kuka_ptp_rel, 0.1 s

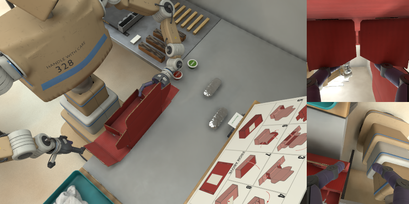R joints 100 64 -111 132 -57 3 -38, 275 -251 89, -1 37 -93, -97 -23 -9, 50, tips 0 -33 146, 0 34 147. L joints 43 51 -77 85 -17 48 -52, 359 127 79, 4 -99 -12, 100 5 -1, 63, tips 0 39 146, 0 -41 146. Torso joints 475. Base. Camera 736 -281 1070, -30 37 -88, 77 63 -1

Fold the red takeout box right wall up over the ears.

R: PTP_REL {A1 2.68, A2 -3.52, A3 -0.38, A4 0.28, A5 0.44, A6 0.96, A7 -2.53}
R: GRIP(53.1)
L: PTP_REL {A1 -0.03, A2 -0.10, A3 -0.06, A4 -0.19, A5 0.02, A6 0.09, A7 -0.08}
L: GRIP(64.4)
